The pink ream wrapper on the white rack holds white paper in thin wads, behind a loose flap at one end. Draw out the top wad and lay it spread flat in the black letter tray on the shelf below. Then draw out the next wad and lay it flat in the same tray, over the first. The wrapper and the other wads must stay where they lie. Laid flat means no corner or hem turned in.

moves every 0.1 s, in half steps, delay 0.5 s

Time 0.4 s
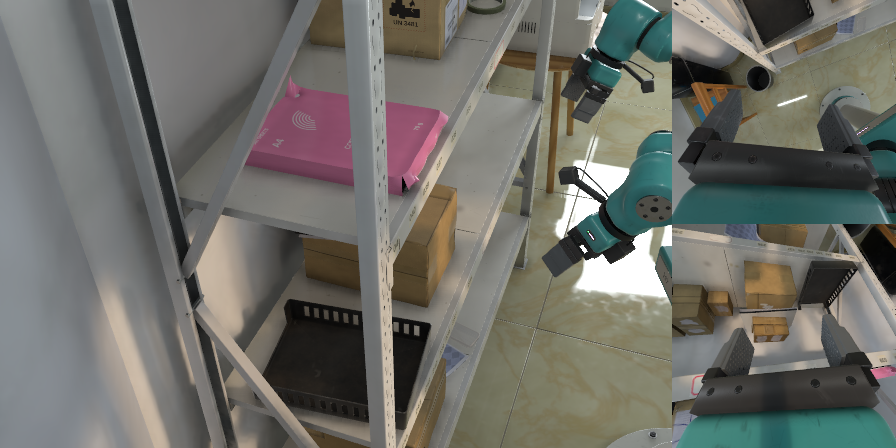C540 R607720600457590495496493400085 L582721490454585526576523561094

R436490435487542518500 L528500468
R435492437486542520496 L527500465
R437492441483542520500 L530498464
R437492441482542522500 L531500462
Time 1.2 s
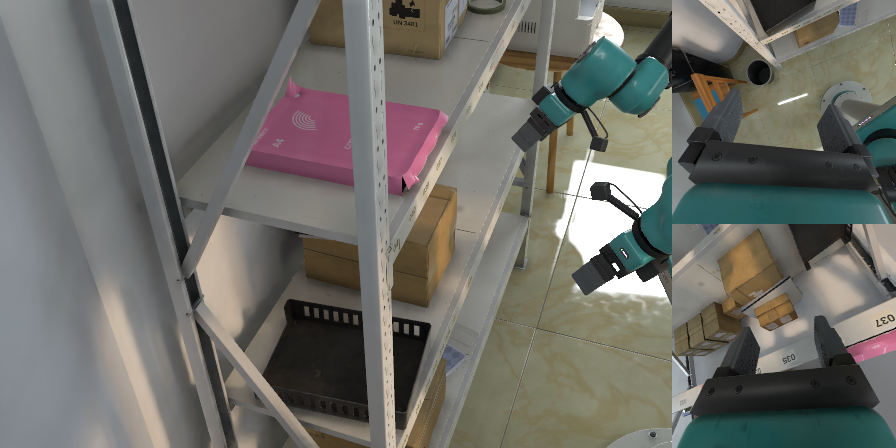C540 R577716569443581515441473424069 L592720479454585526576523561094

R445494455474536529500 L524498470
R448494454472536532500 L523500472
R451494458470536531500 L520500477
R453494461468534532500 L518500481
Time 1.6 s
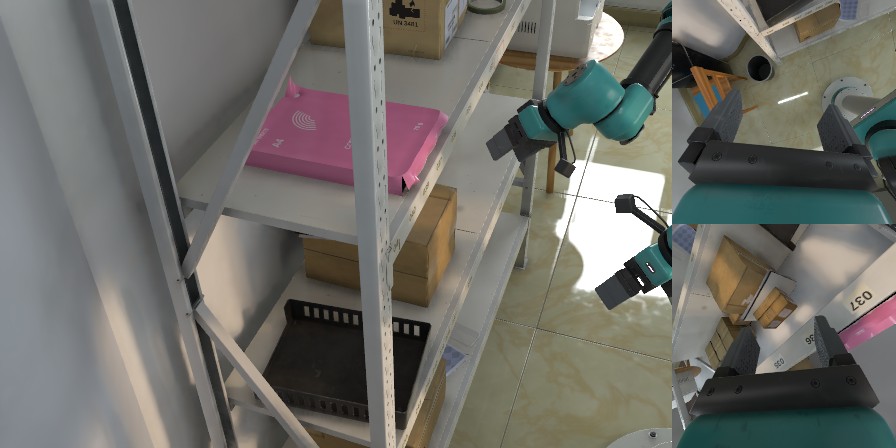C540 R564714557435573522428451450069 L599721471454585526576523561094

R453496461467532534500 L513500485
R455494462467530534500 L509500489
R467496474476522525500
R485500489489510512500 L501500498
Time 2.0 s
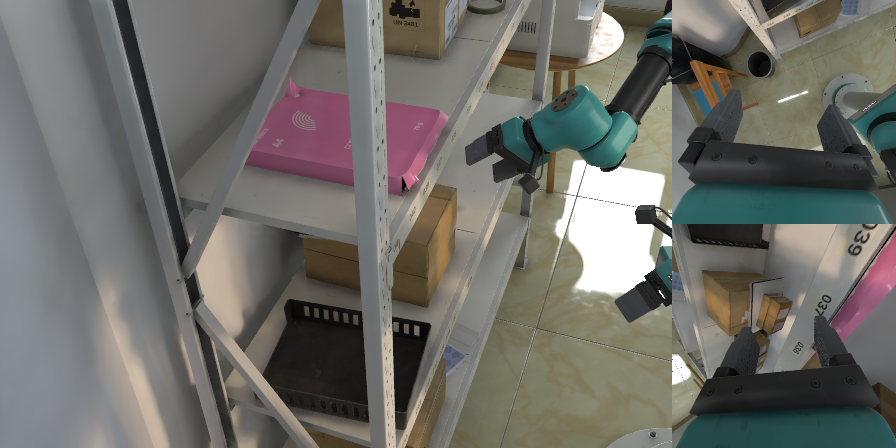C540 R553713547427563528432429482069 L604721464454585526576523561094

hold
hold
R496500502502500501486
R480498511
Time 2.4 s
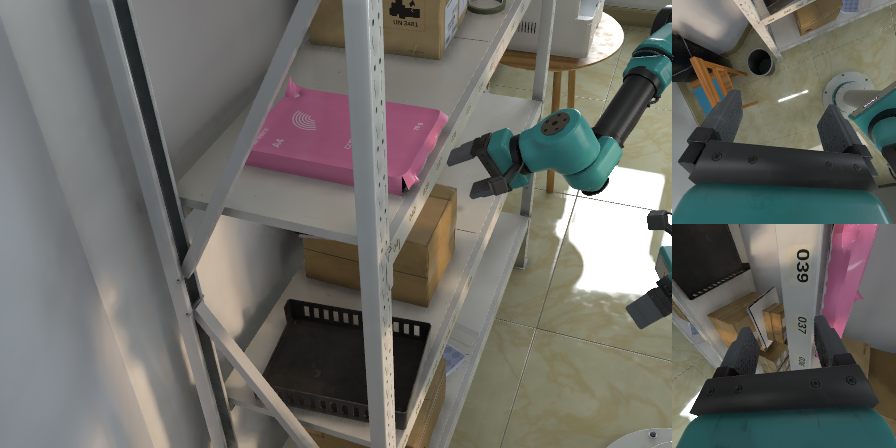C540 R543712539421552532451414516069 L607721461454585526576523561094

R461498519500502500489
R461498519
R469498514
R475496511
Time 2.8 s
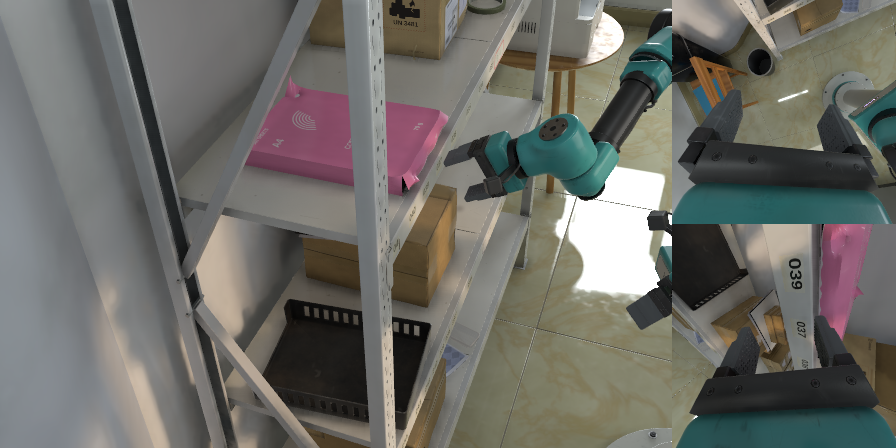C540 R542712538420550533454413519068 L607721461454585526576523561094

R483492506
R491482504
R497476501499500497497
R500474500499500495500
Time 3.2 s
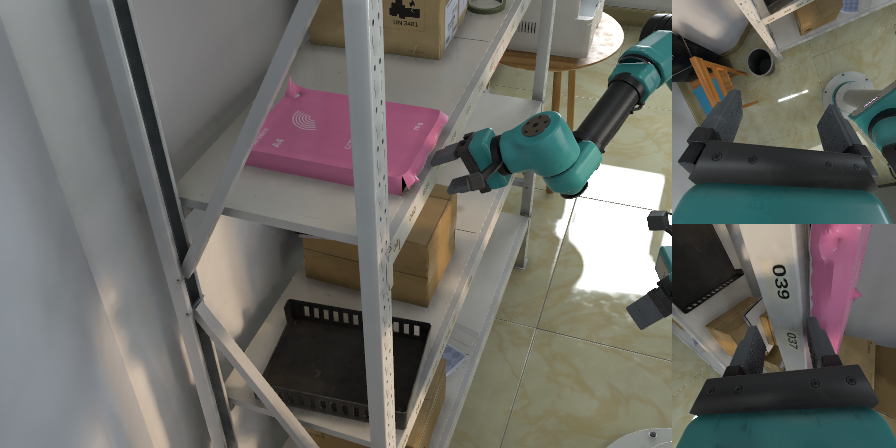C540 R535711542420550534454413519052 L607721461454585526576523561094

R502474501498500492496
R500476500494500487500
R497478501490500481496
R497480501491500476500
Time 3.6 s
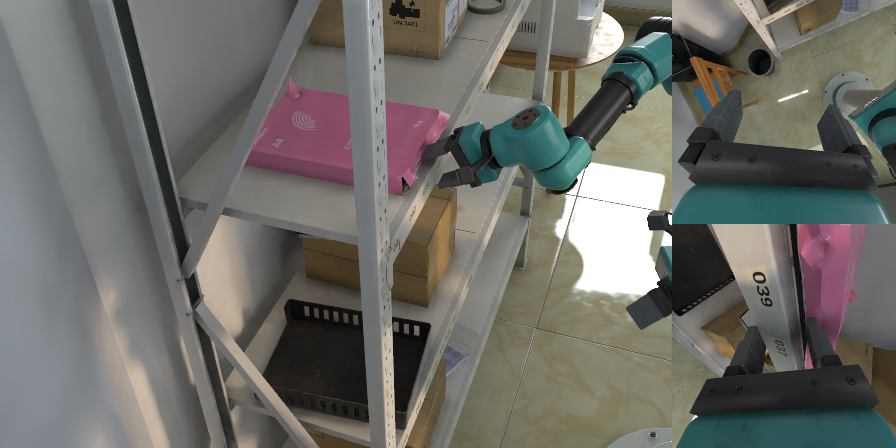C540 R532709543420550534454414519052 L607721461454585526576523561094

R499480502491500476500
R500488500495500485500
hold
hold
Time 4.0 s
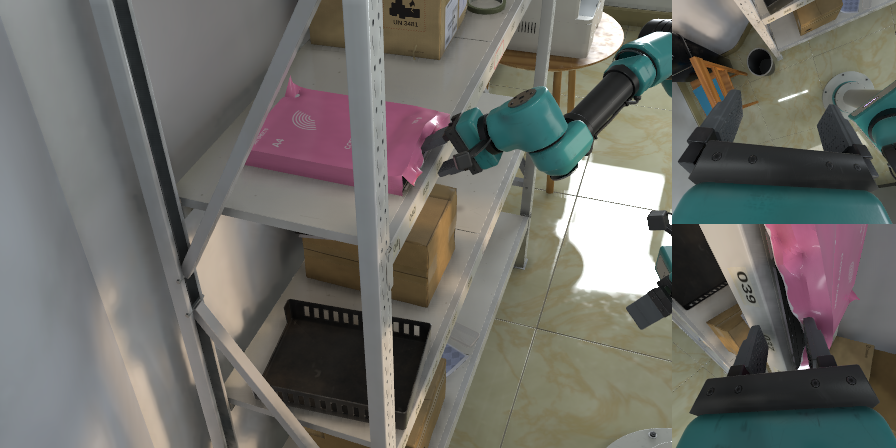C540 R532703543425558531446419522042 L607721461454585526576523561094

hold
hold
hold
hold
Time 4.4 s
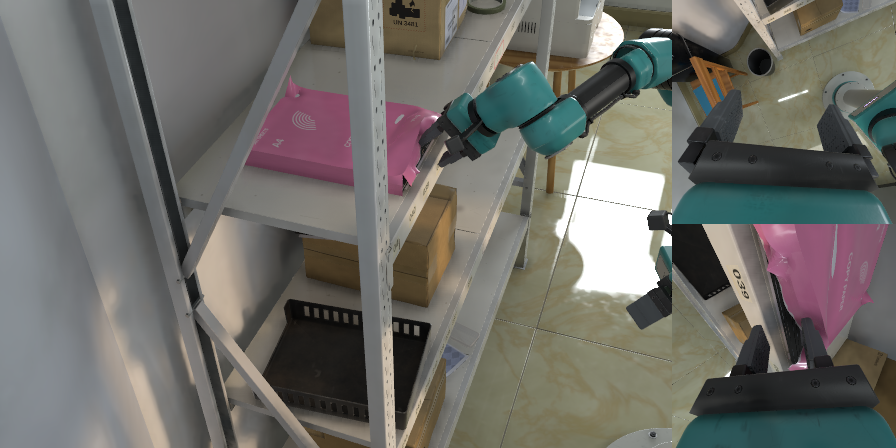C540 R532700543434569528436428526042 L607721461454585526576523561094

hold
R496496502498500496497
R494492503496500495494
R491492504498500496500
R488494505499500495500
R485500505
R485504505499502497500
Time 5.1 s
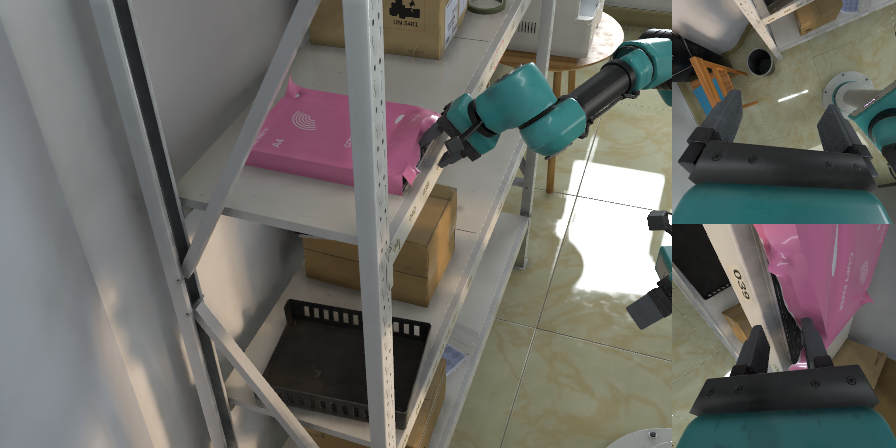C540 R532700543434570528436428526042 L607721461454585526576523561094

R487502506499502497500
R487504506498500496497
R487506506498500496500
R490504506499500497500
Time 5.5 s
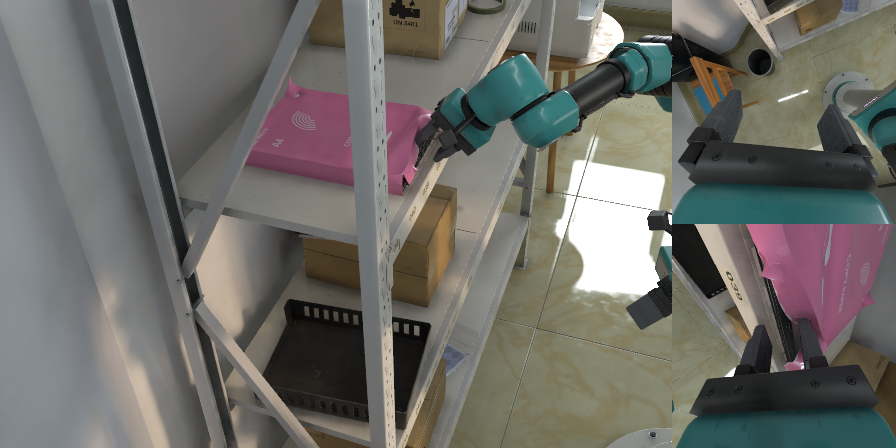C540 R529699544437573526433431528036 L607721461454585526576523561094

R494502503
R496502502
hold
hold
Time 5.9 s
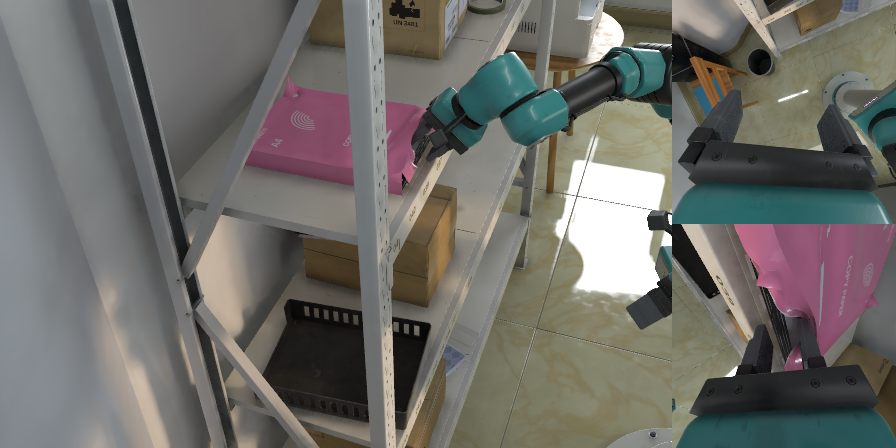C540 R527700545438575525431433529032 L607721461454585526576523561094

hold
hold
hold
hold
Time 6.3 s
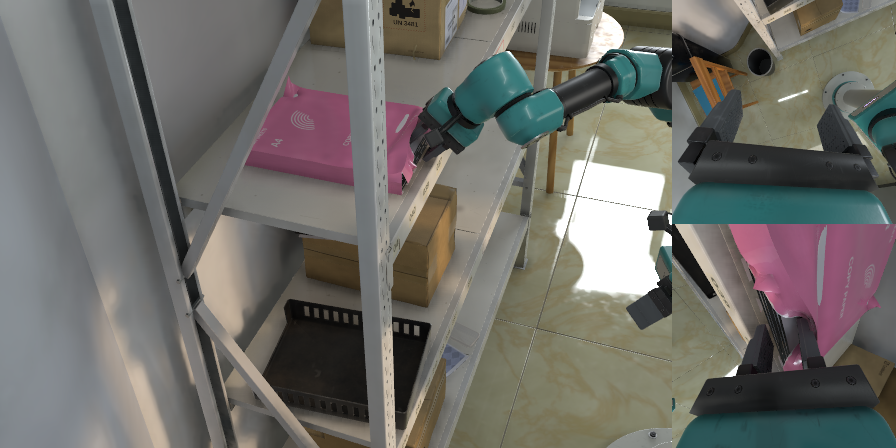C540 R526700546439575525431434529032 L607721461454585526576523561094

R501498503499500497495
R501496503499500495489
R502496504499500495500
R503496502498500496495
R502494504498500496500
R502496504499500495500
R501498503
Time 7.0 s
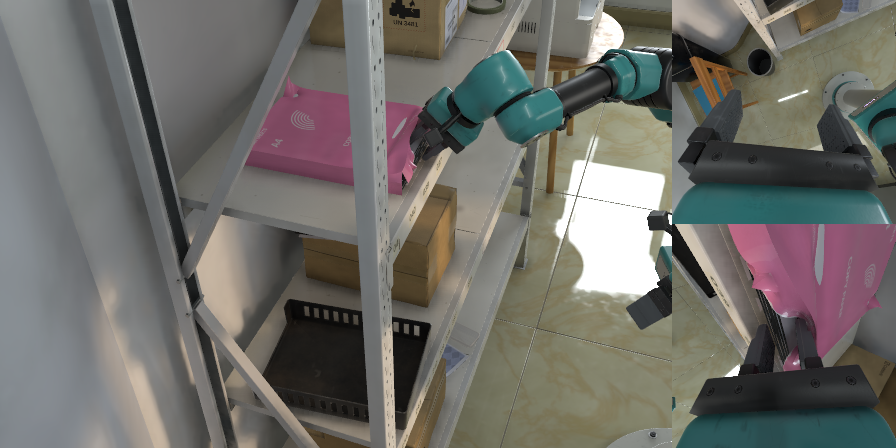C540 R526700546440576525430435529024 L607721461454585526576523561094

R498496503499500497500
R495498501
R495498501
R496496500502500508500
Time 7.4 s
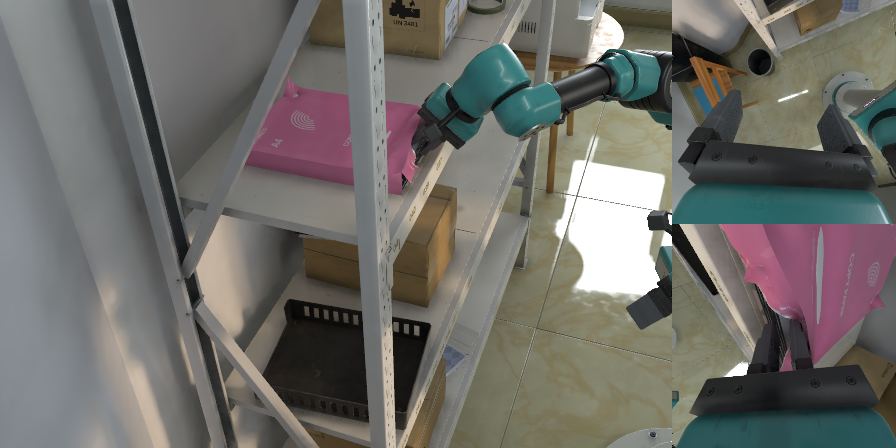C540 R526699547443578524428438530016 L607721461454585526576523561094

R497492501505500515500
R499490502509500521500
R497490501511500525500
R500490500512500528500
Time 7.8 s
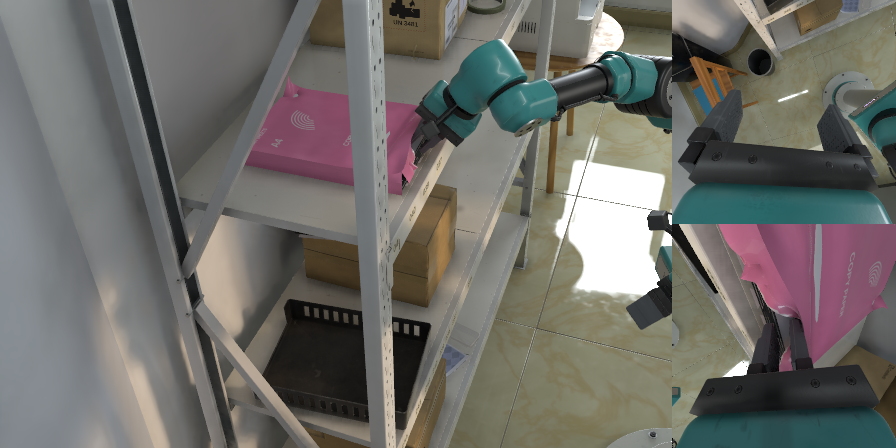C540 R526698547444580523426439530016 L607721461454585526576523561094

R499494497511500529500
R500494500507498520500
hold
hold
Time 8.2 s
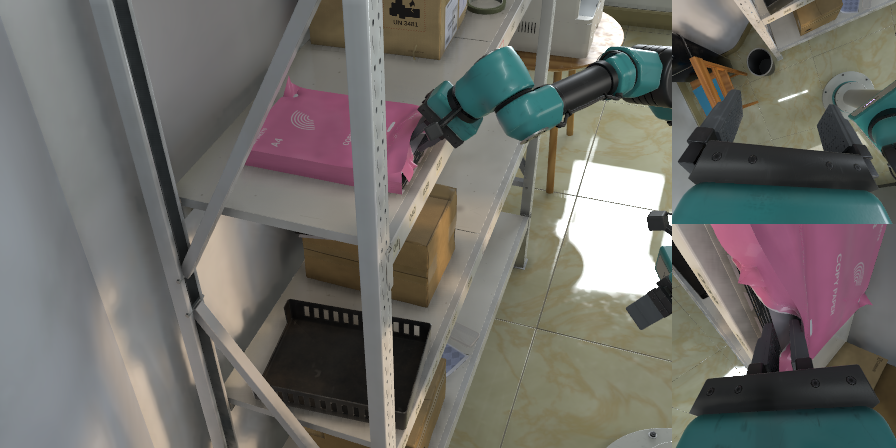C540 R525697548435571527434430527016 L607721461454585526576523561094

hold
hold
R500500500
hold
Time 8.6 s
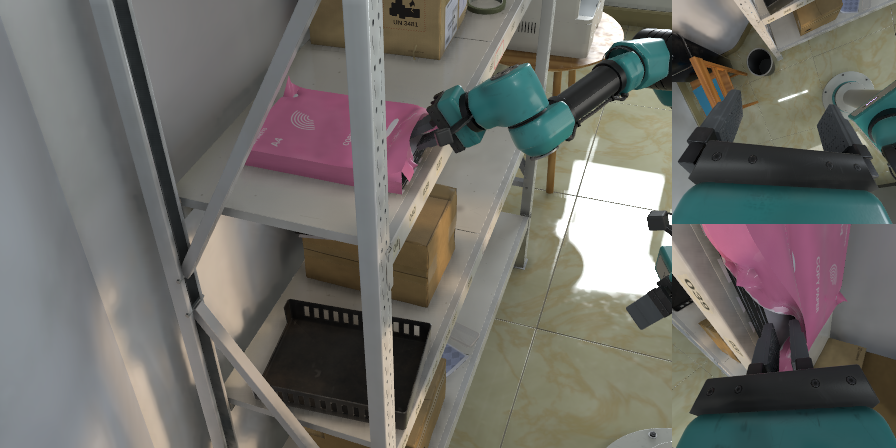C540 R525695547424557531447418522016 L607721461454585526576523561094

hold
hold
hold
R500502500496502491500
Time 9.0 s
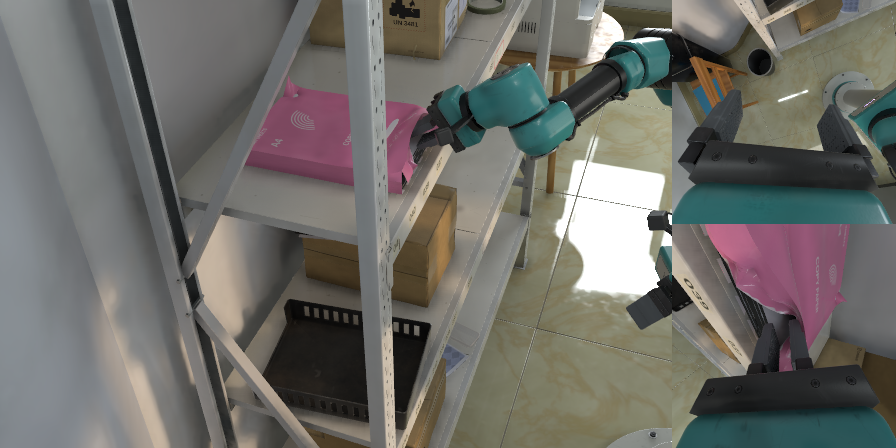C540 R525695547424557531447418522016 L607721461454585526576523561094

R503506499492502482500
R503508499491500476500
R503506499491500476500
R501510498491500476500
R500510500490500478500
R496510502492502482500
R498506503495502488500
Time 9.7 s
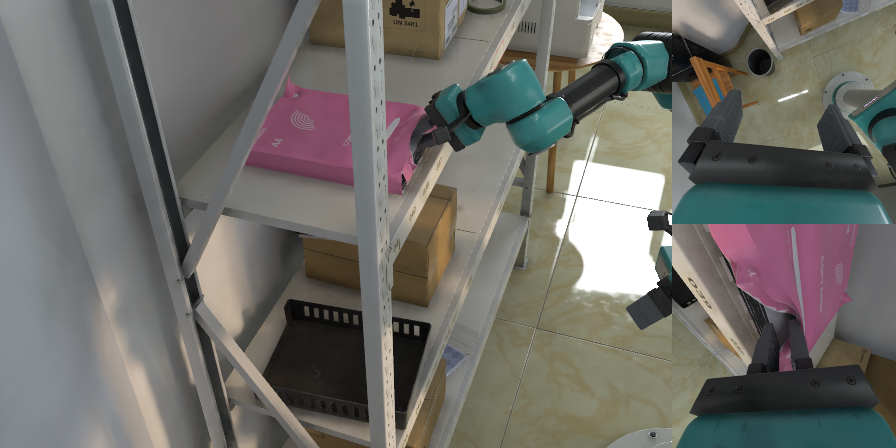C540 R525696547429563530442423525016 L607721461454585526576523561094

R497504501499500495500
hold
R497500501502500501500
R496496502501500505500
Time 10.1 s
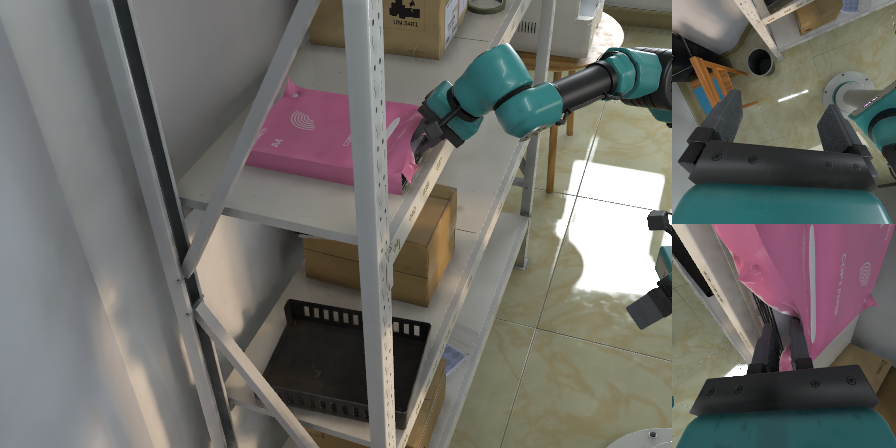C540 R526698547441577524429436530016 L607721461454585526576523561094

R496494502503500511500
R496492502507500516500
R497492501510500519500
R498492499511500525500
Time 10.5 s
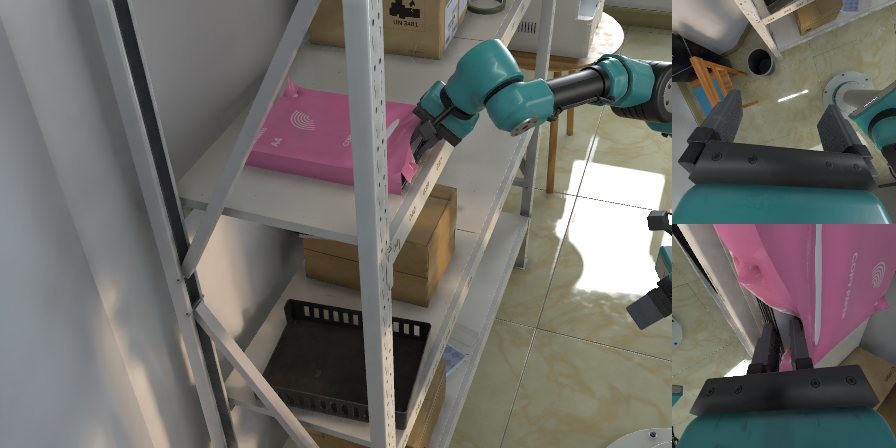C540 R525699547445581523426441531016 L607721461454585526576523561094

R500492500511500529500
R500494500511498529500
R500496500508498518500
hold
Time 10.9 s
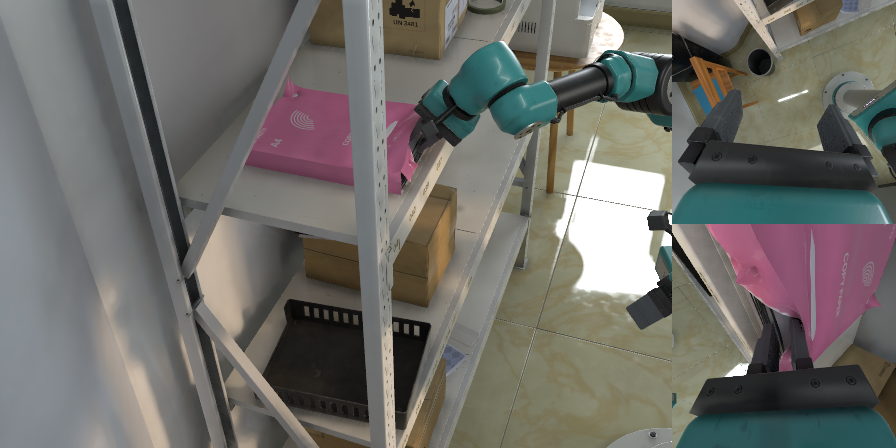C540 R525698548440576525430435529017 L607721461454585526576523561094

hold
hold
R497500501505500512500
R496500502509500524497
